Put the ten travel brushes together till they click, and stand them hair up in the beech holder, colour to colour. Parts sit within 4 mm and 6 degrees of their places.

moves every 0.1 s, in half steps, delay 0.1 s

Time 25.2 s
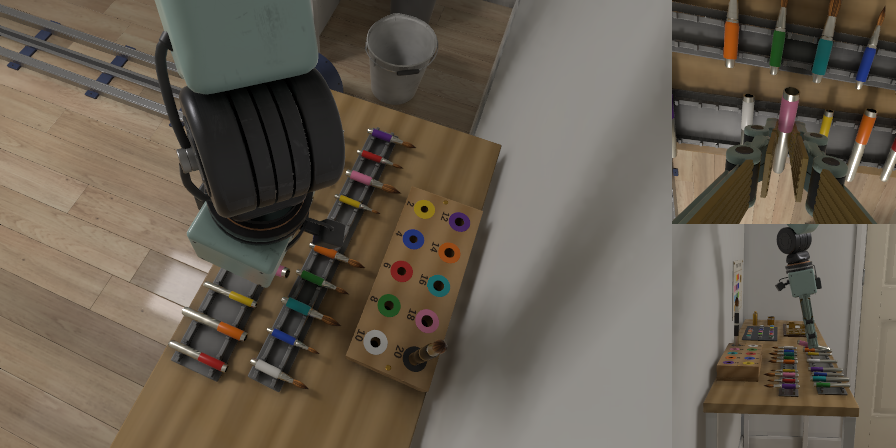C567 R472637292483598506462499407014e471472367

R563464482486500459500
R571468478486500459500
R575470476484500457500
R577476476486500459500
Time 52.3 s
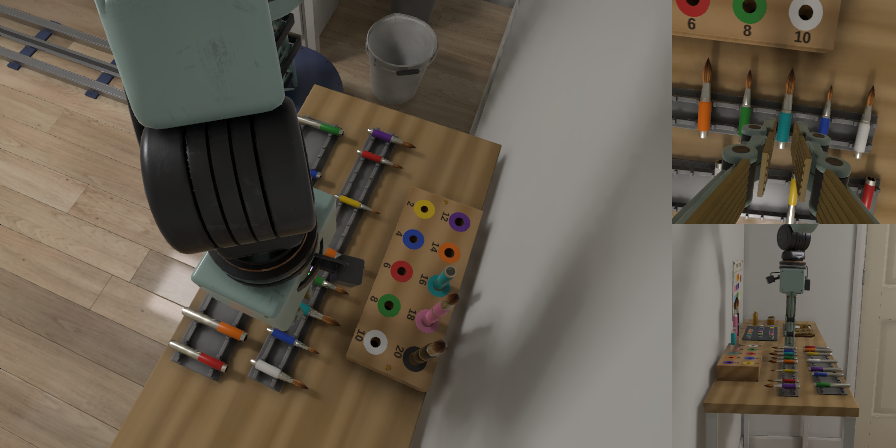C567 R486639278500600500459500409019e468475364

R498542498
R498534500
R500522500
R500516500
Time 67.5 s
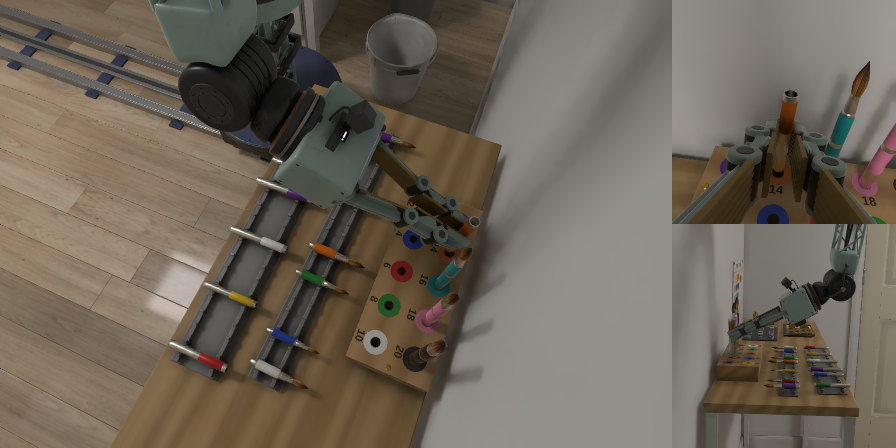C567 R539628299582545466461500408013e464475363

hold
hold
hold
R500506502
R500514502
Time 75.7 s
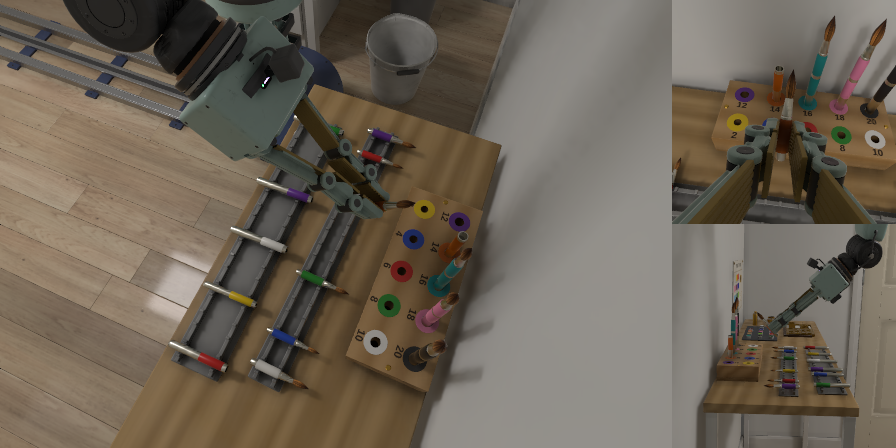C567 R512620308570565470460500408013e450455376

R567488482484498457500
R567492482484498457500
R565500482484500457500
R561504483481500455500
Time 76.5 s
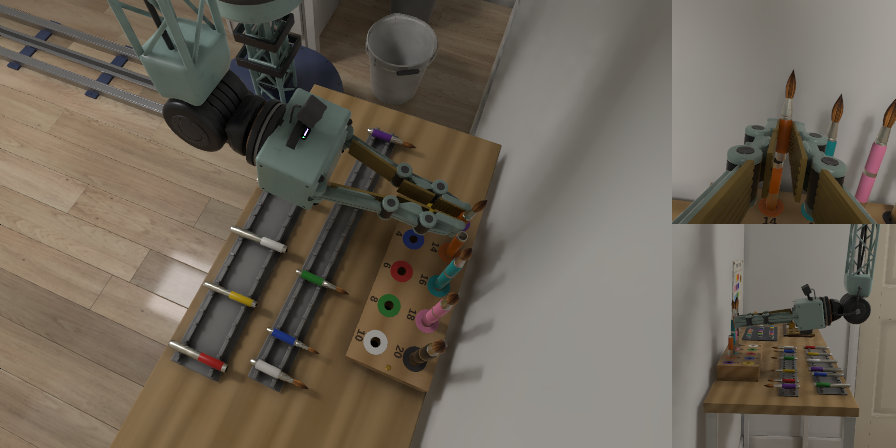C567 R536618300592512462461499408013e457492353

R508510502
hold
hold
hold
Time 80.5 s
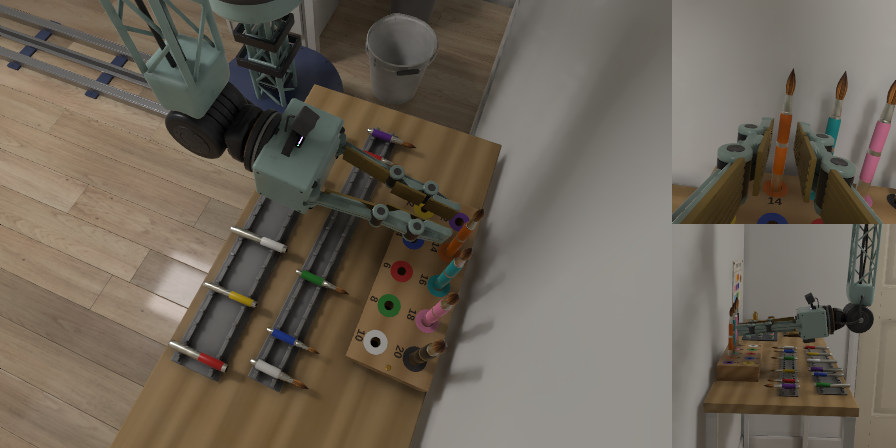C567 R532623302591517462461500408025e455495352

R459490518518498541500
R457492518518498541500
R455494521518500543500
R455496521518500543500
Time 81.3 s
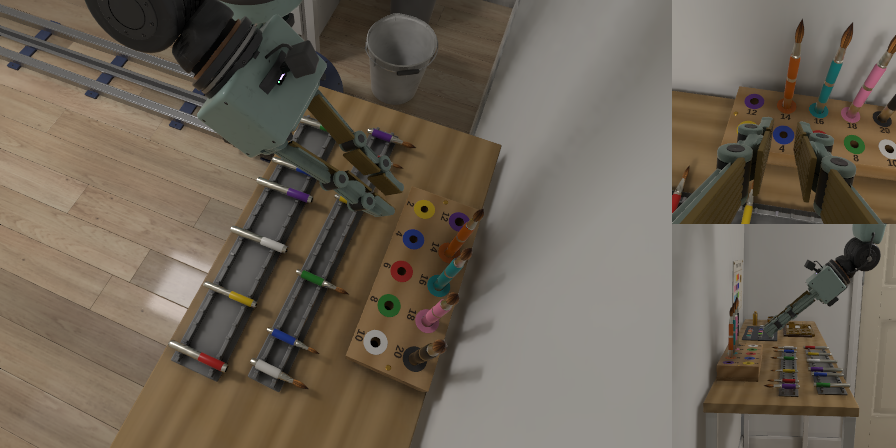C567 R514621311567569472461500408025e453455376

R451508523516500541500
R455508519514500537500
R461508516514500533500
R465510516512500531500
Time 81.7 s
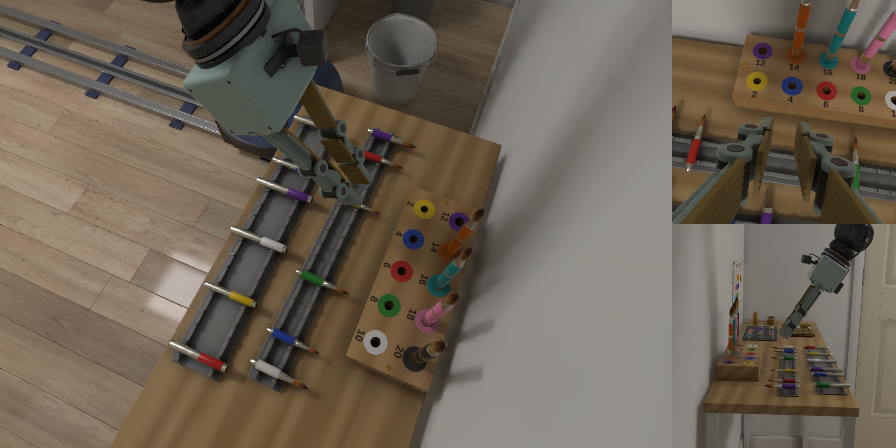C567 R504623316547586481462500408025e456446385

R467510514512500529500
R471512514510500528500
R471514514509500526500
R471514516509500526500
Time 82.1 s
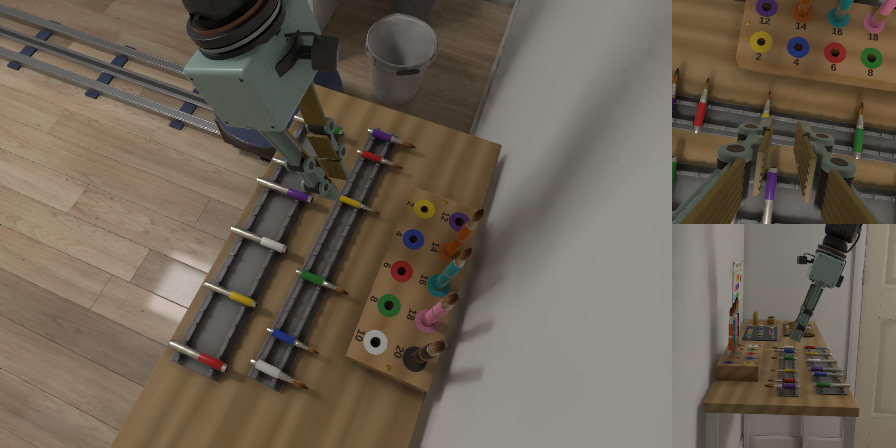C567 R497625319530594487462500408025e460443388

R471514514511500525500
R473516516511500525500
R471518516512500527500
R469520516512500531500
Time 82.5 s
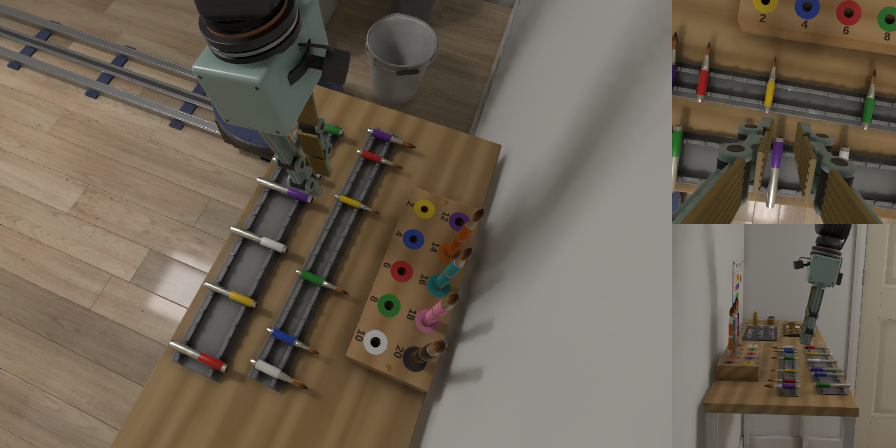C567 R491628322515599495462501408025e464444388

R469522516512500533500
R467526516514500537500
R467528516516500539500
R473532514516498541500
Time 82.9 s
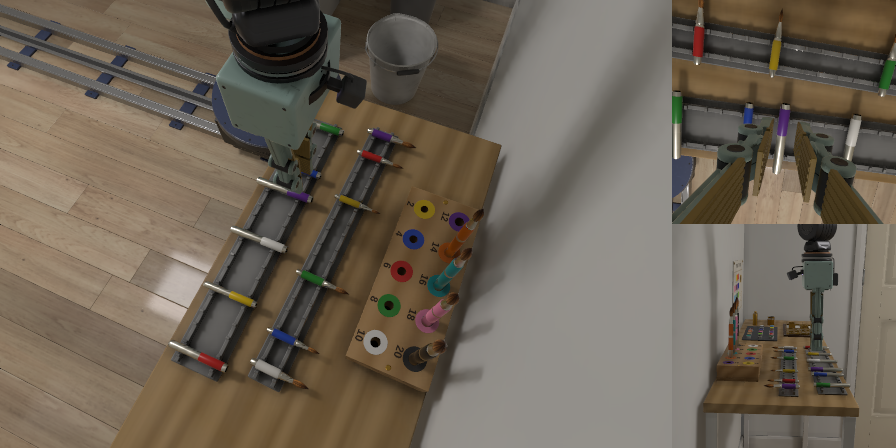C567 R484632326493600504462501408025e472448386

R477530511514498543500
R486530507512500539500
R492528502512500535500
R496518500507500524500
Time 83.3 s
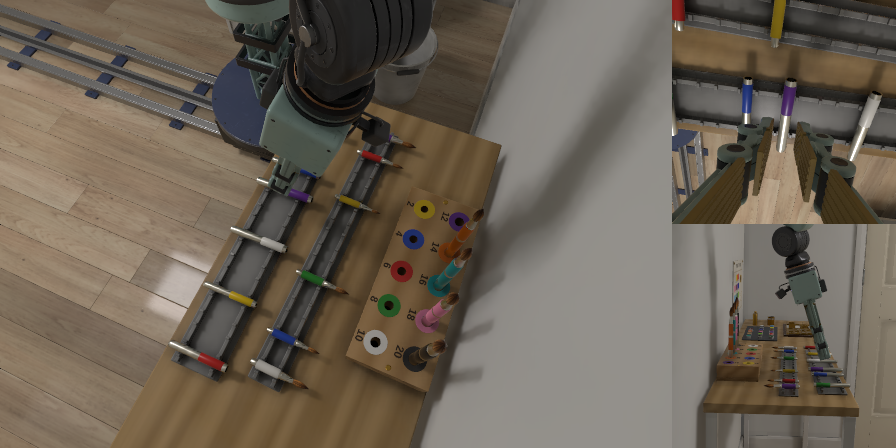C567 R480638327468594514462501408025e483460379

R500508500
hold
hold
hold
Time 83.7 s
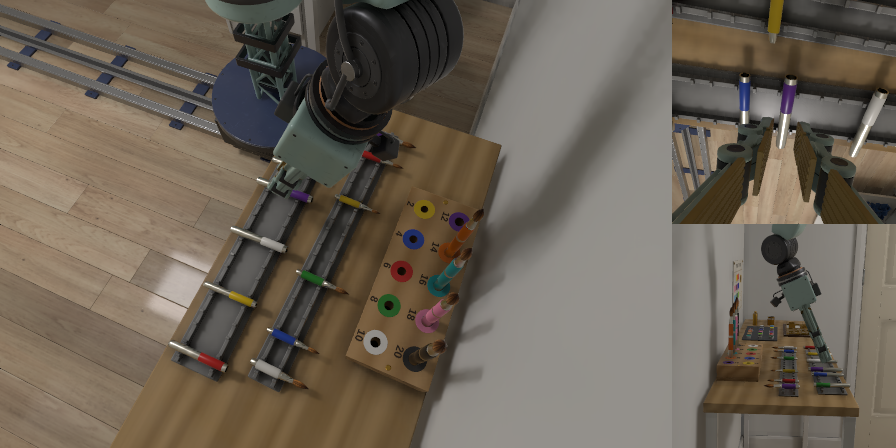C567 R480640328461591516462500408025e489466376

hold
R500516500
R500532500
R500538500
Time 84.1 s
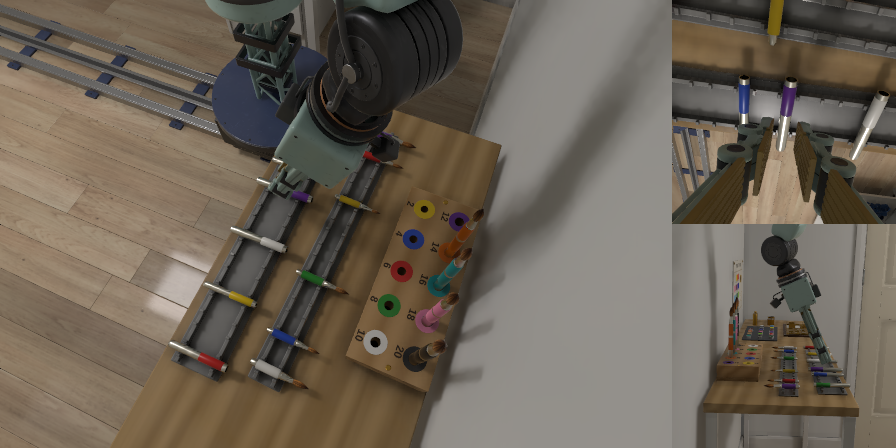C567 R480642328461591516462500408025e489466376

R500532502
R502520500
R500514500
R500506500
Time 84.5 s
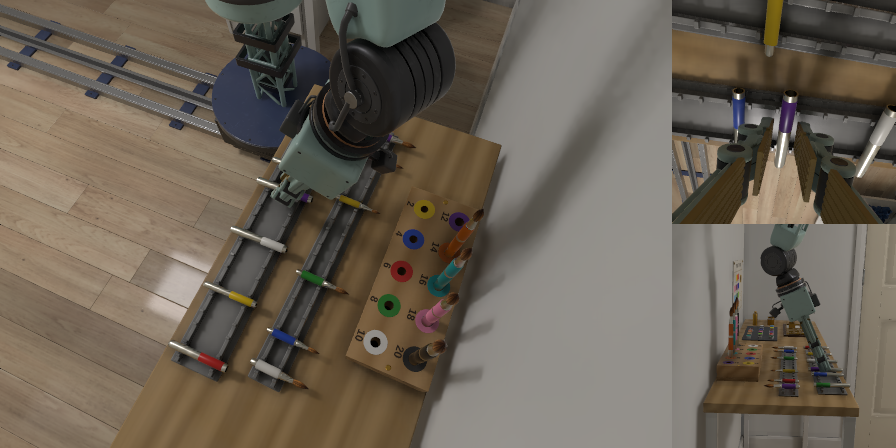C567 R480648328461591516462500408025e490471373

hold
hold
R500500500500500500475
hold
hold
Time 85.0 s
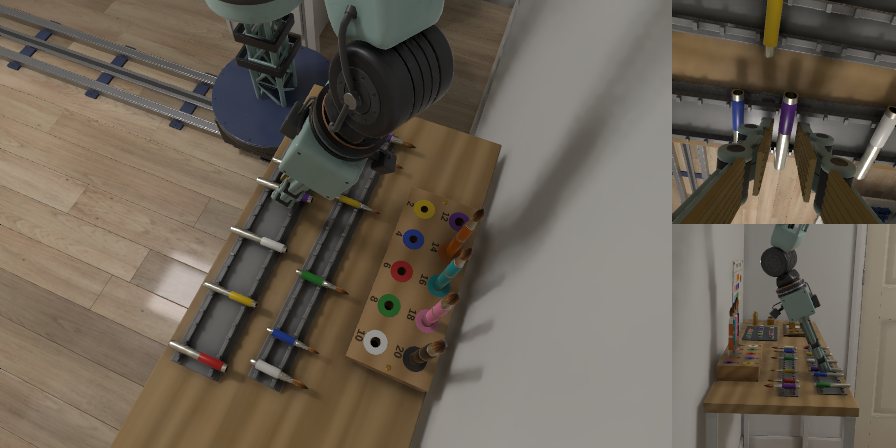C567 R480648328461591516462500408025e490472373

hold
hold
hold
R500498500
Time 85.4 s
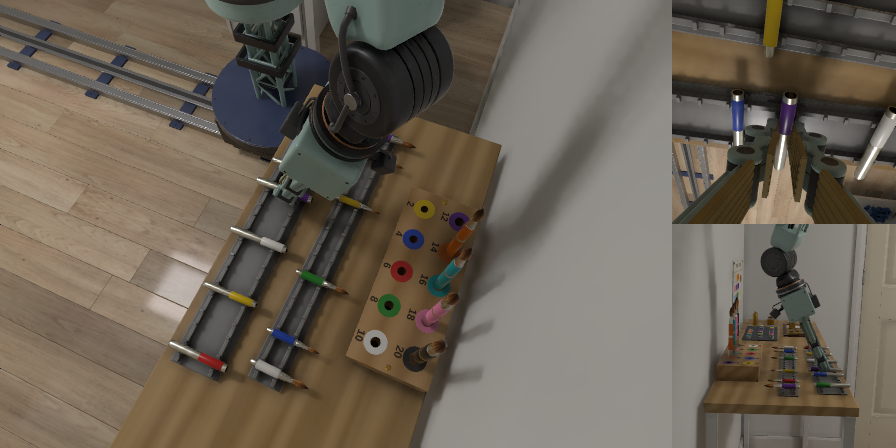C567 R480648328461591516462500408012e490472373

R502486500500500496500
R506472500495500490500
R516460499491500476500
R526452499488500467500
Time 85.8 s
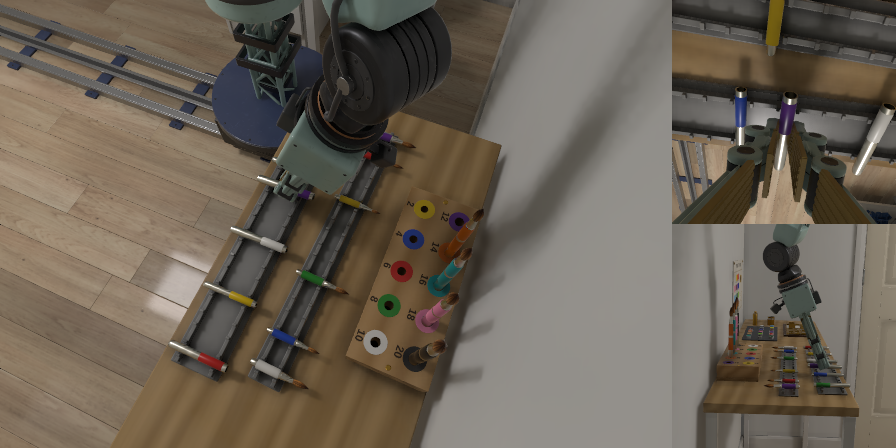C567 R481645328465593514462499407012e489468374

R536452496486500461500
R548456493486500459500
R558462491486500459500
R563464488488500459500
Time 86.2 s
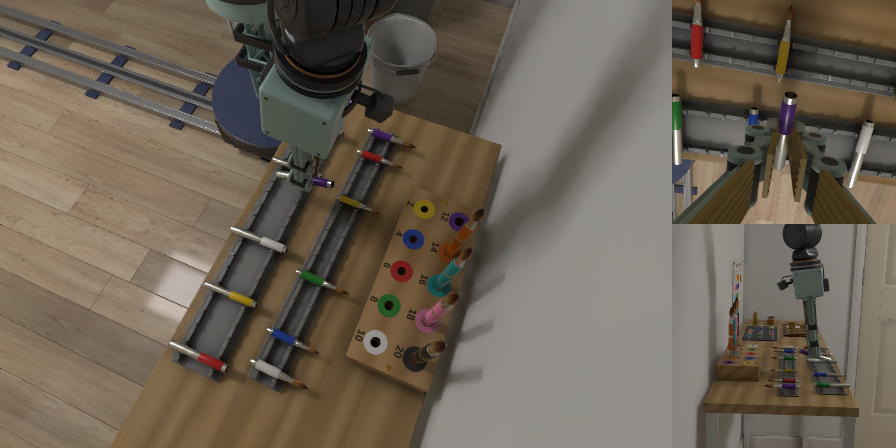C567 R489635327489599503462499407012e480453383

R561472487488502463500
R557478487490502466500
R553484487490500470500
R549484487490500472500
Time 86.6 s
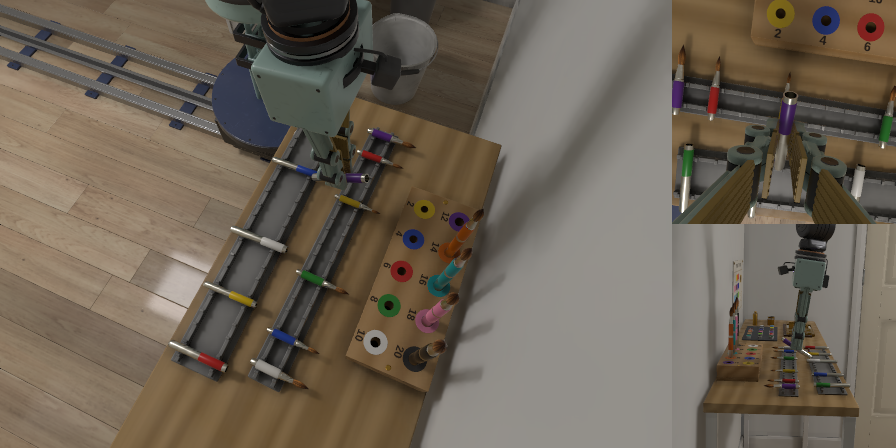C567 R502630324512599495462500408012e474446389

R547486487491500474500
R547488487491500476500
R547490489491500476500
R547490489491500476500
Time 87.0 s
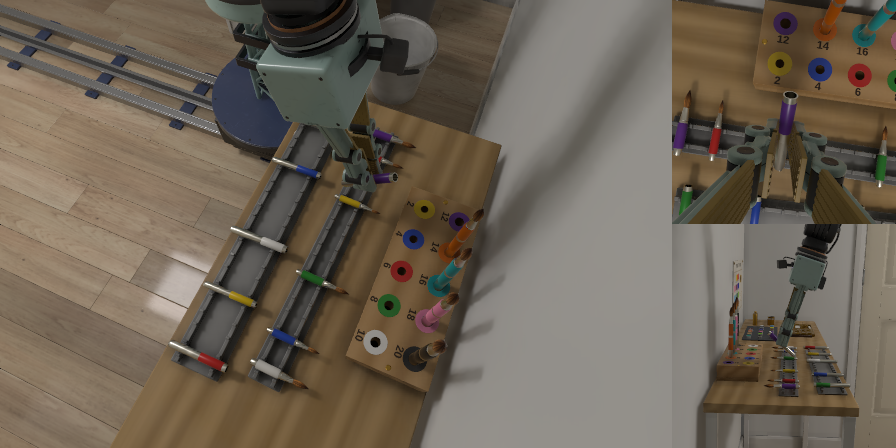C567 R512627322528595488462500408012e472445389

R547490487491500476500
R547492485493498476500
R549494485491498474500
R551494485490500472500
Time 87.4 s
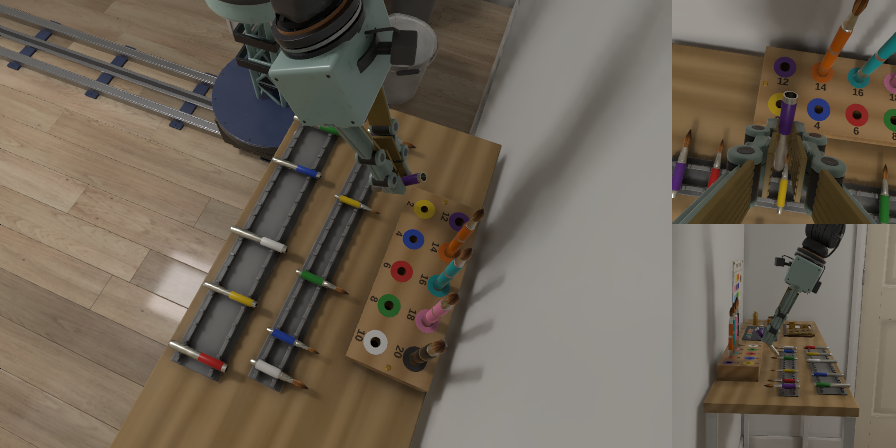C567 R522626320541589483462500407012e472446388

R553494483488500471500
R557496481486500467500
R561498479484500461500
R559500479484500459500
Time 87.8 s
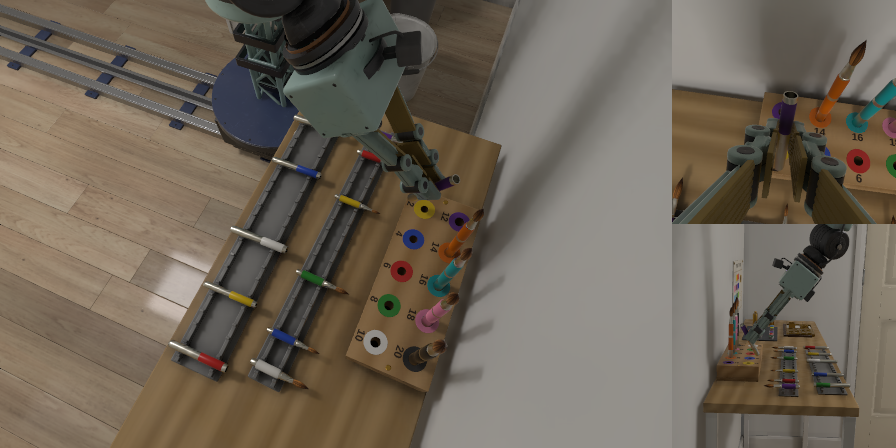C567 R534625316558578476462500408012e472450384

R551504481484500457500
R537508486484500457500
R525512489482500457500
R516514493484500465500
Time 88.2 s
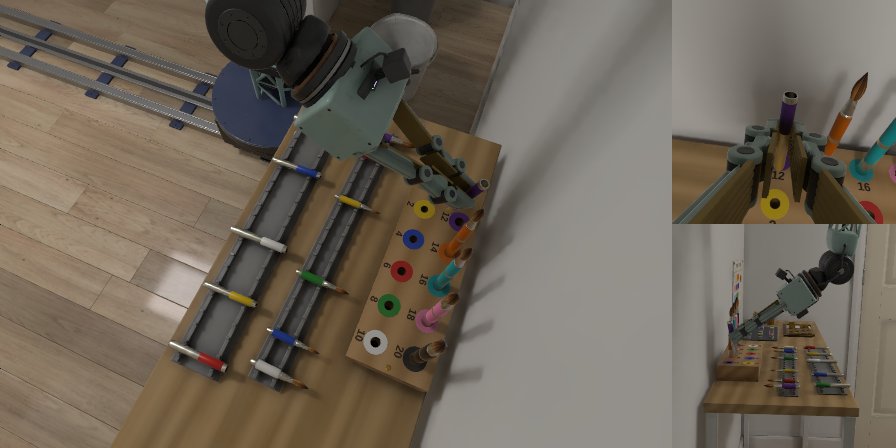C567 R543626313576557469462500408012e472462374

R506516496489500475500
R502512498495500484500
hold
hold
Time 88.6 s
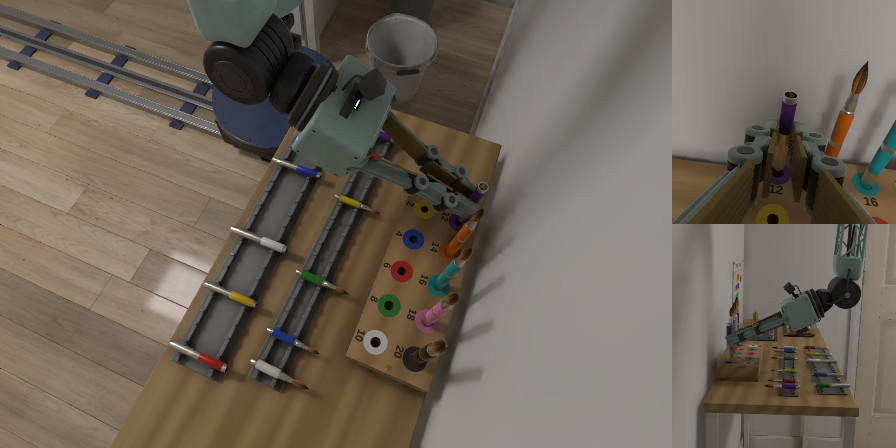C567 R545628312584542465462500408012e470476364

hold
R500506500
R500514500
R500524500
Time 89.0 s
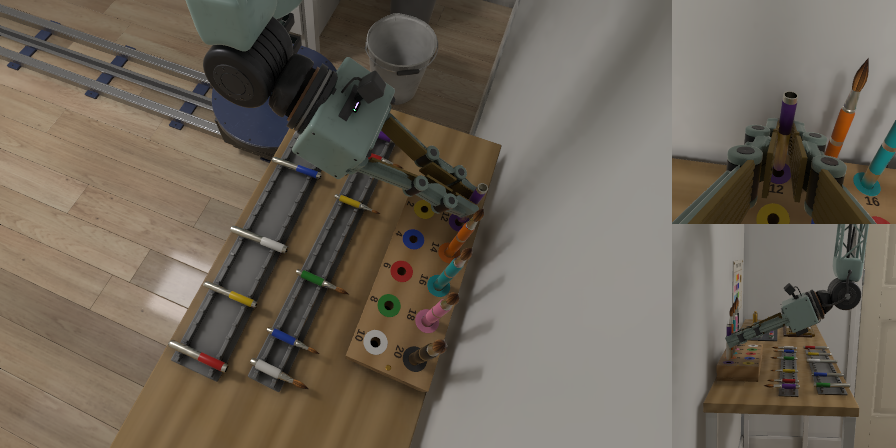C567 R545629312584542466462500408012e469477363

R500530500
R500534500
R500534500
R500530500
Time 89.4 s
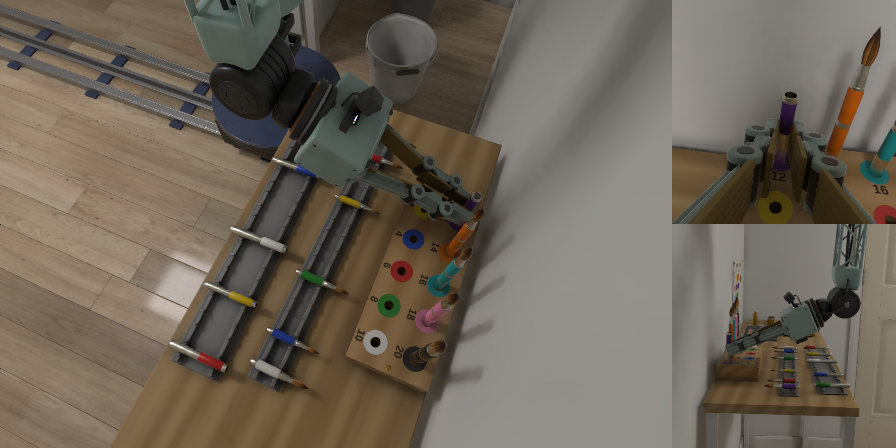C567 R545636312584542466462500408012e470482360

R500524500500502502500
R500518500
R500510500
hold
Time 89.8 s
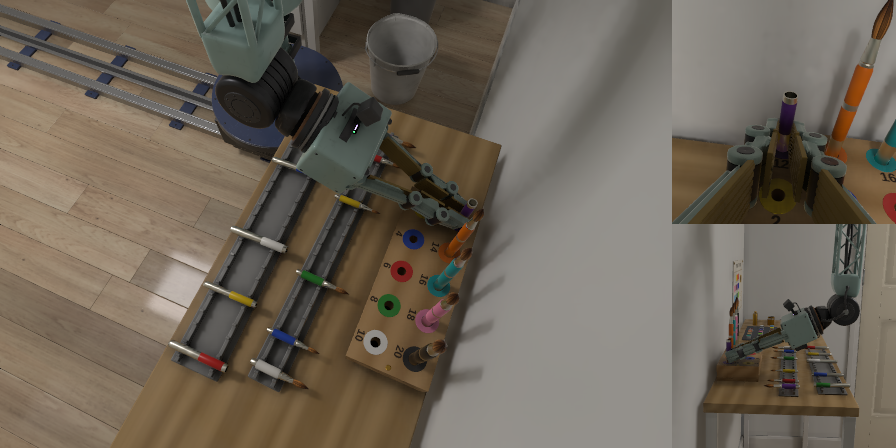C567 R545640312583542465461500408012e471487358

hold
R500502500500500500512
hold
hold
R500500500
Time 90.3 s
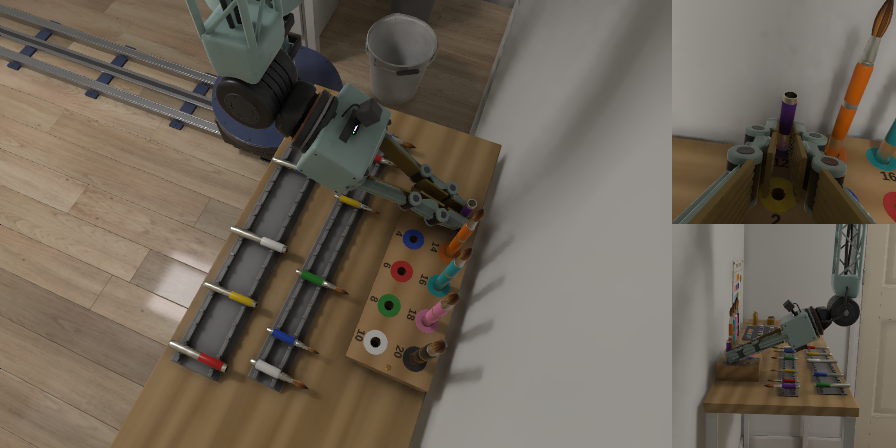C567 R545640312584542465461500408015e471488357

R496500500500500502500
R480496509507500510500
R461492520513500519500
R446488533519500525500
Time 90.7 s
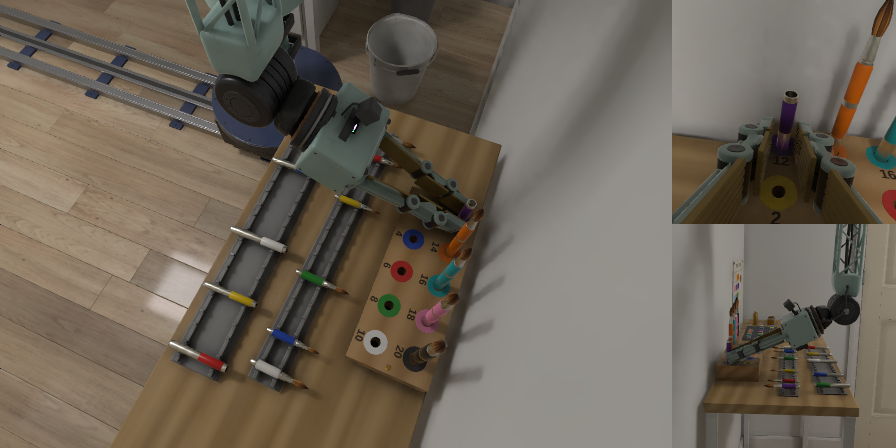C567 R543640313582545466461501408024e470485359

R444488539526498529500
R448486545530496530500
R453486549532496532493
R459486554532496532500
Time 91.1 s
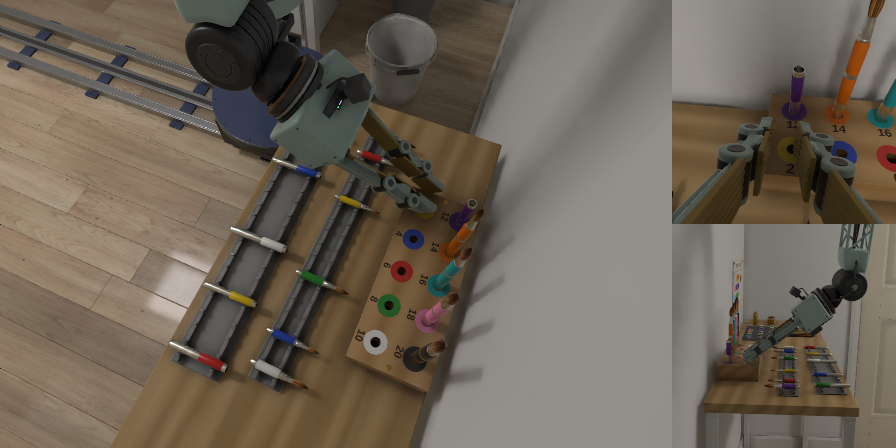C567 R532638321573563475461508408024e466469368

R463486558530494534500
R469490560526494533500
R475492557524492531500
R481494557522492531500
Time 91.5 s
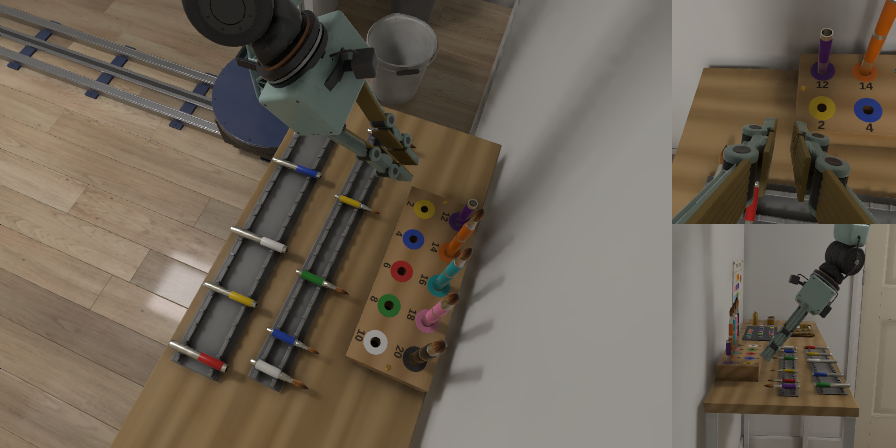C567 R524635333558581491461518410017e467455378

R485498557520492531500
R489500557516492533500
R493504554510494534500
R497504550504494536500
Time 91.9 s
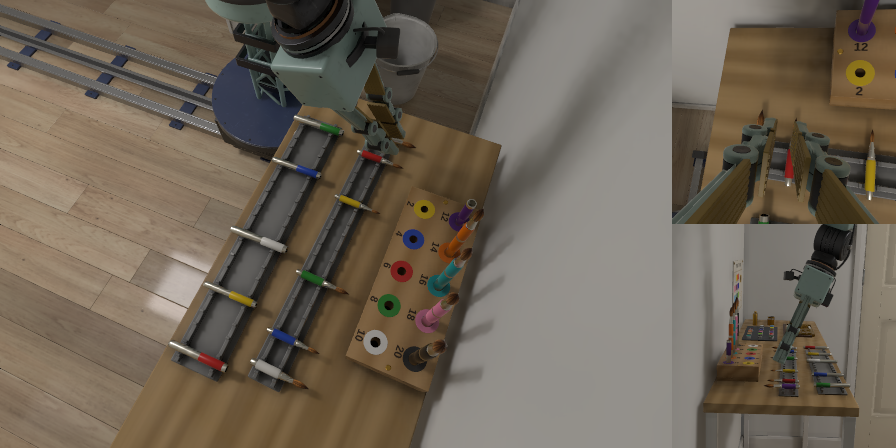C567 R521634344541591504461522411017e473449386

R498506542498496534500
R502510532496496530500
R503508526494498528500
R503512520493498526500
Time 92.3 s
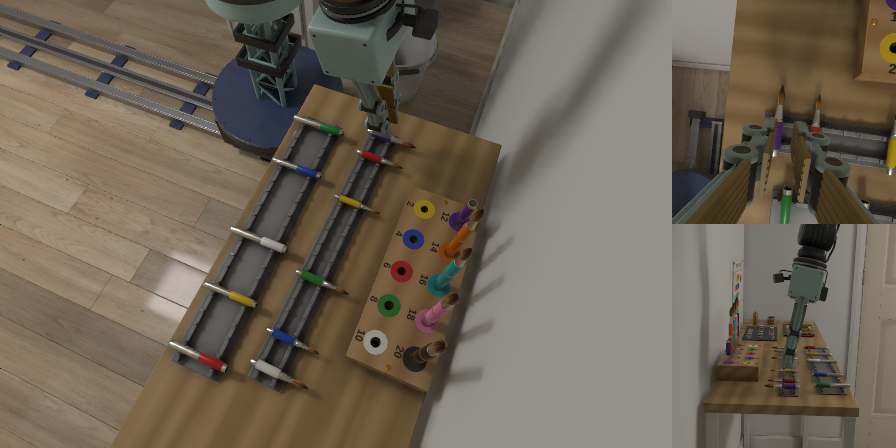C567 R520635353520598504459512410017e485445394

R505516518495498524500
R505520512495498524500
R504512506497500516500
hold
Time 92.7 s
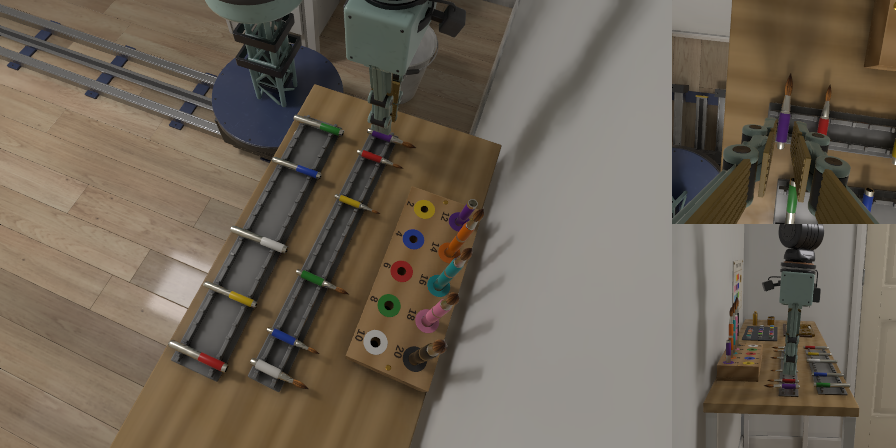C567 R521639356503600501459502409017e496446398

R498500500500500502500
hold
hold
R500516500
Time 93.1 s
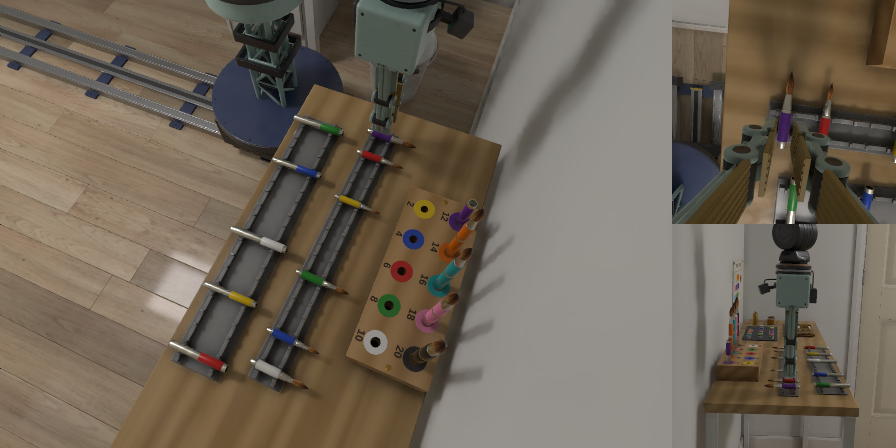C567 R521639357500600500459500409017e498446398

R500534500
R500542500
R500534500
R500522500
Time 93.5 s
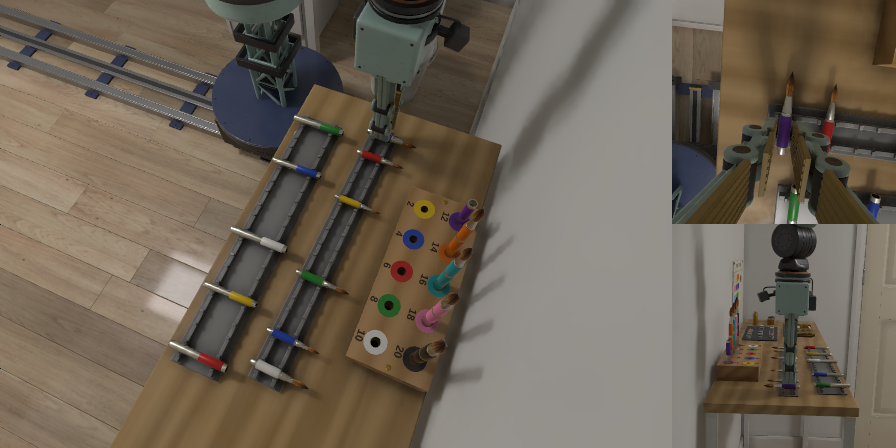C567 R521645357500600500459500409017e500450395

R500514500
hold
R500504500
hold
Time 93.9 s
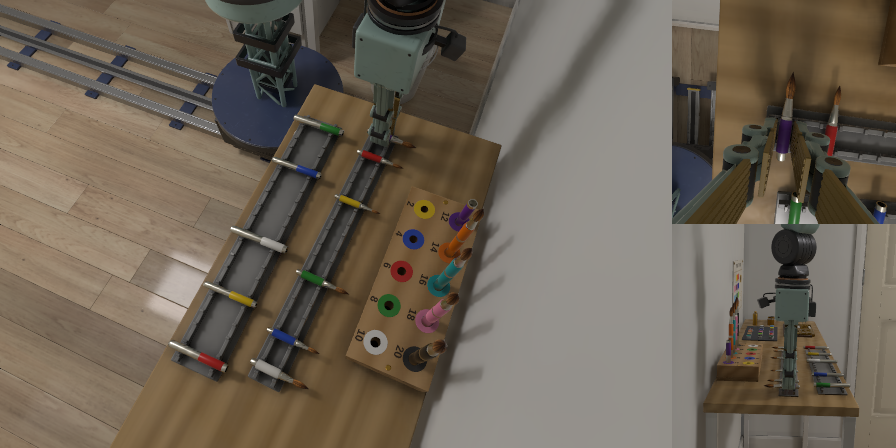C567 R521648357500600500459500409017e501453393

R500504500500500500491
R500504500500500500491
R500504500500500500492
R500502500500500500494
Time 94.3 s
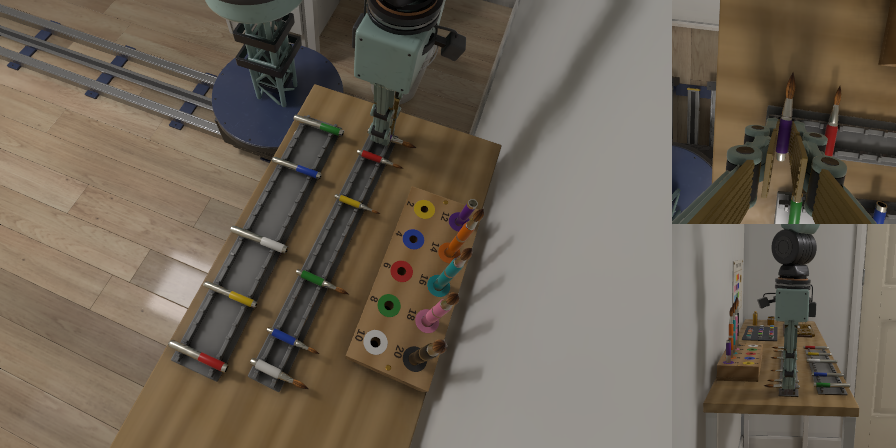C567 R521648357500600500459500409012e501453393

R500500500500500500494
R498486496500500494494
R494470494497500488500
R491466490499500482500
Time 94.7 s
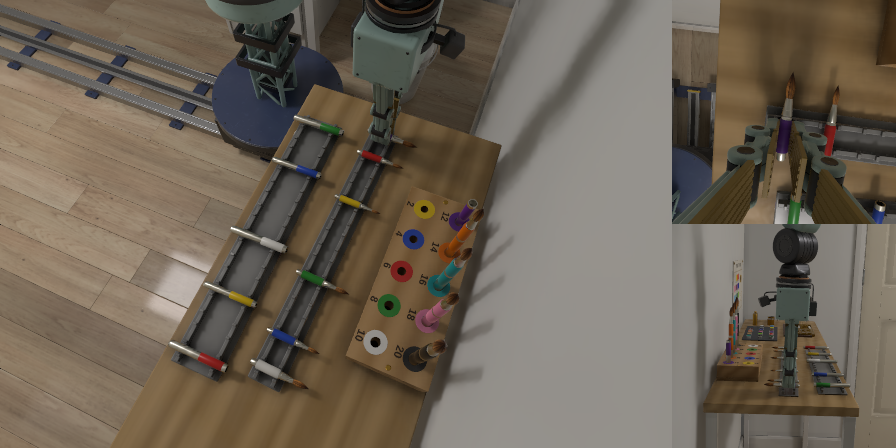C567 R521646356502600499459500409012e500452393

R491476490501500482500
R493482486501500482500
R493480488501500482500
R491478486501500480500
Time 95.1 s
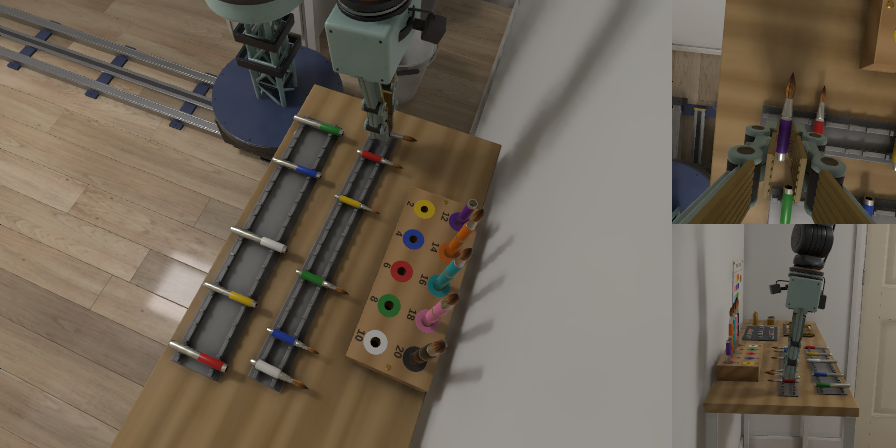C567 R519641354514599499459505409012e490447394

R491476482501502478500
R491474476501502476500
R491472474499502474500
R492470466496502470500
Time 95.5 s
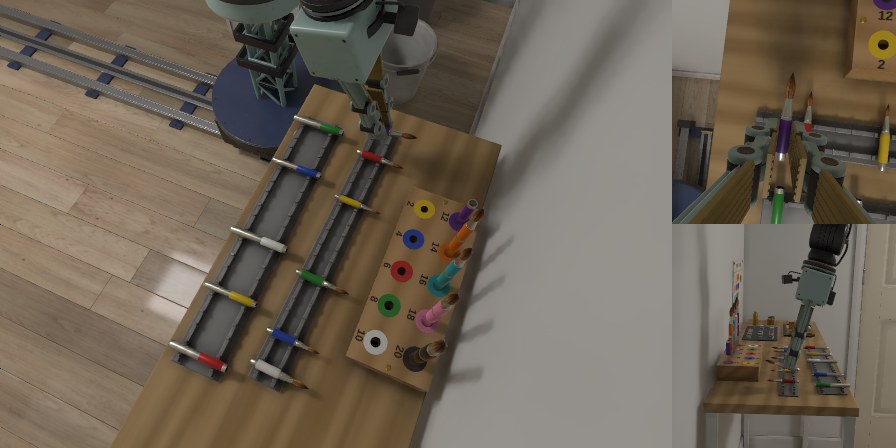C567 R517636350529596499459511409012e480445392

R492466460494504466500
R495464452490504464500
R501462450486504461500
R509464447482506461500
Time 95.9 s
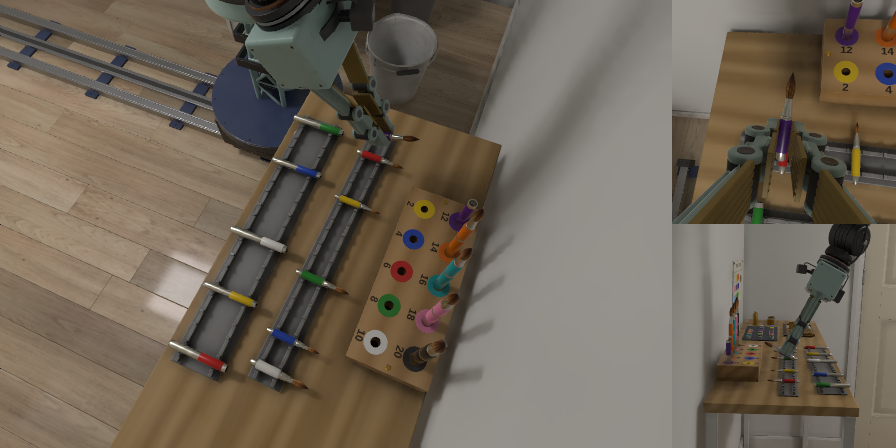C567 R516628342550587493460516410012e467444388

R515468445480506461500
R525470447478506461500
R531474448478504461500
R539478452476504461500
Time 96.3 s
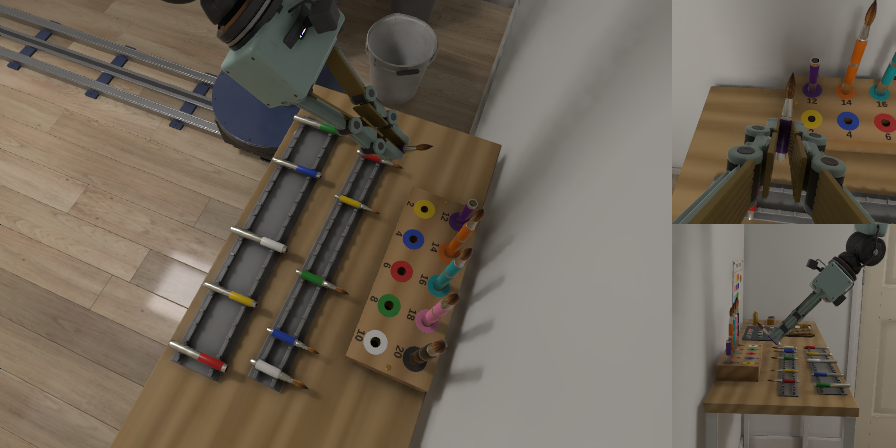C567 R520621330569569480461513409012e457449382

R546482455476504463500
R552486459476504461500
R554492461476504461500
R554498467476502461500
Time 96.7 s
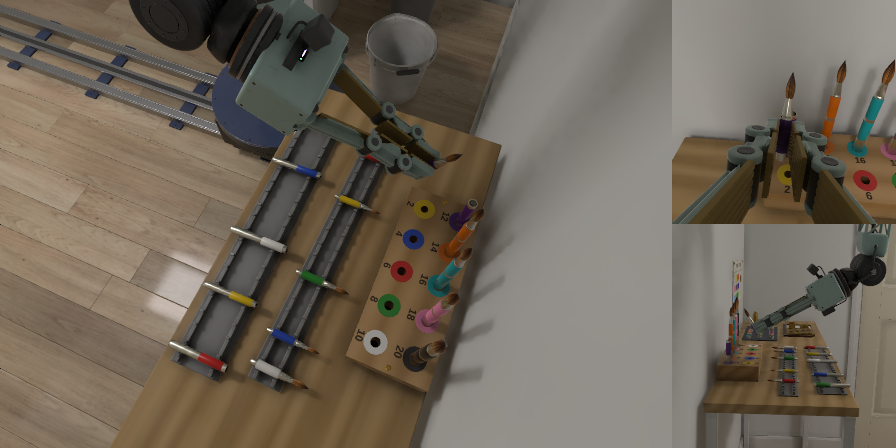C567 R529618321583547469461508408012e456460372

R557502473476502461500
R553506477476502461500
R547512481476502459500
R533516488480500463500
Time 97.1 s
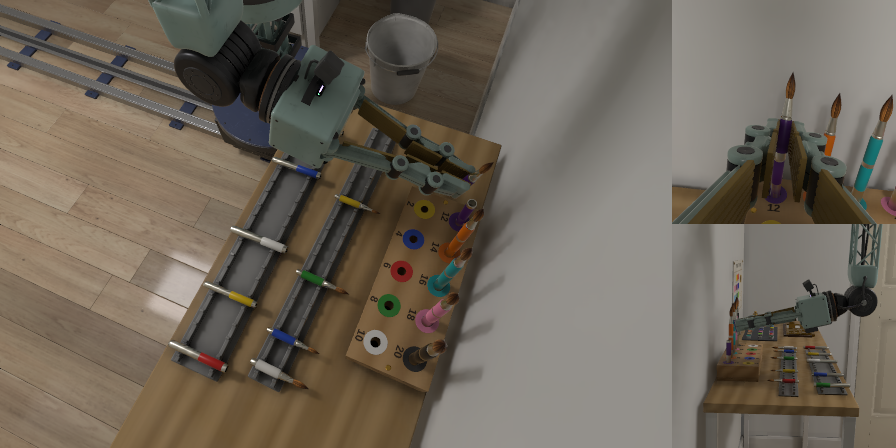C567 R540618314590520462461502408012e461480360

R524520495486500471500
R514514501491500480500
hold
hold
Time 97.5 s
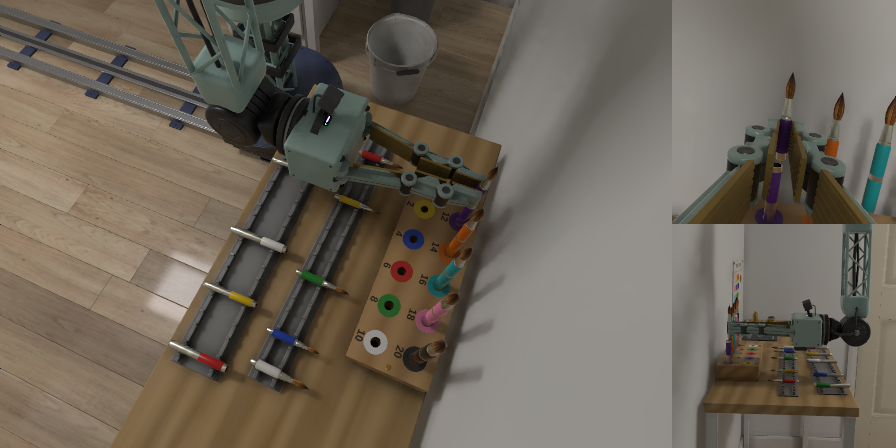C567 R544621312592501461461499408012e465501350

R502502504
hold
hold
hold
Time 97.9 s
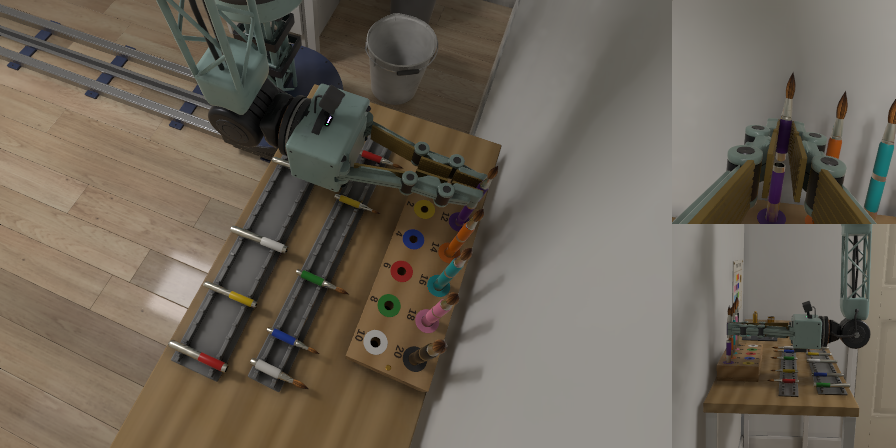C567 R544621313592500461461500408012e466503350

hold
R500504500
R502506500
R502510500
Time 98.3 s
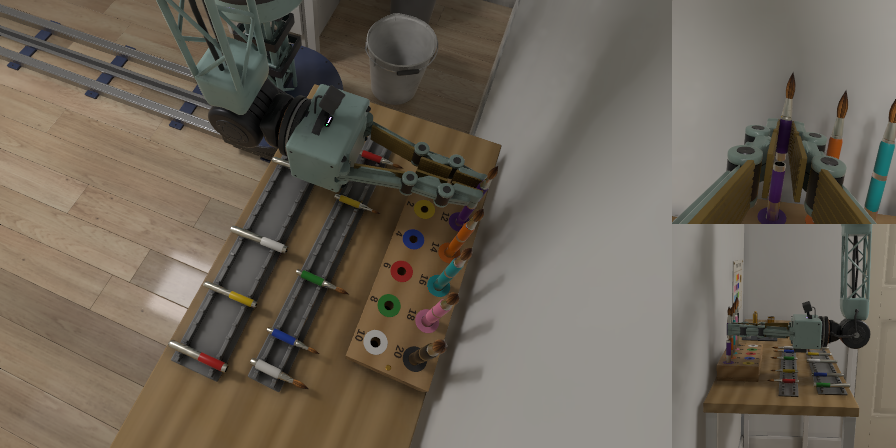C567 R544621313592500461461500408012e466503350

R502512500
R500514500
R500514500
R498514500
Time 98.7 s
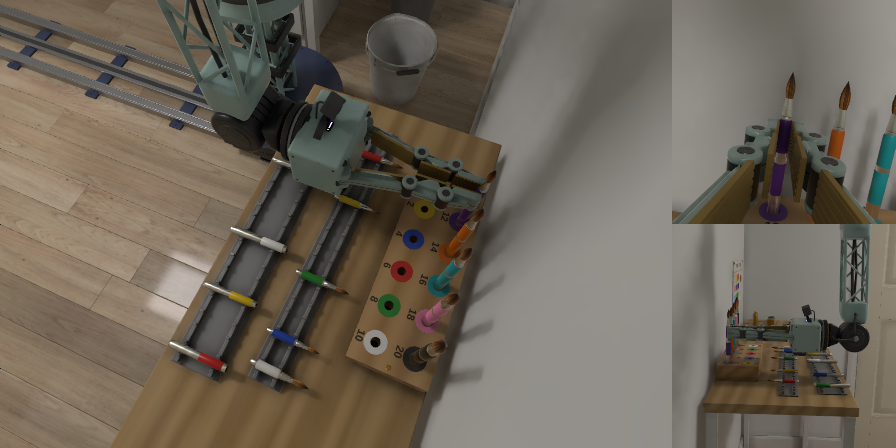C567 R544624313592500461461500408012e466505349

R500514500
R500512500
hold
hold
